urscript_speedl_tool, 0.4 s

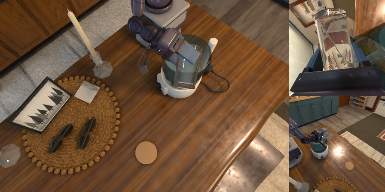R 101 453 281, 80 34 -50, -19 93 32, 70. Camera 743, -6 93 35, 100 6 0

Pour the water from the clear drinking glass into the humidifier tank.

speedl(in_tool([-0.016, 0.004, -0.003, 0.18, -0.01, -0.39]), a=5)
rq_move(93)
